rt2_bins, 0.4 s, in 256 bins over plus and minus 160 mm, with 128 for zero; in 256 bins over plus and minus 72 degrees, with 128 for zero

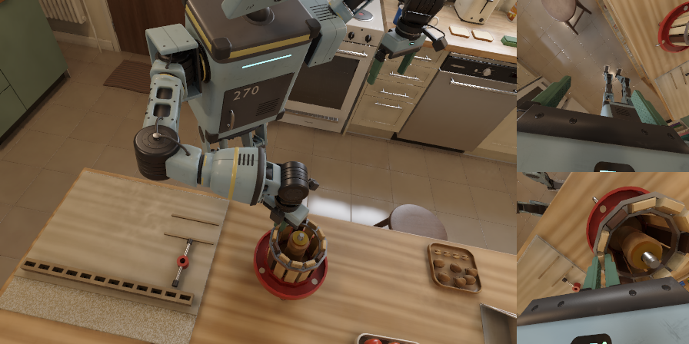R 506 -157 214, 0 1 -100, 94 33 0, 9. L 351 251 495, 0 0 -100, 0 -100 0, 110. Base. Camera 799 -477 986, -49 36 -79, 50 86 9

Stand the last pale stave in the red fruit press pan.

0 128 128 127 128 128 128 153 128 128 128 128 128 128 0 128 128 128
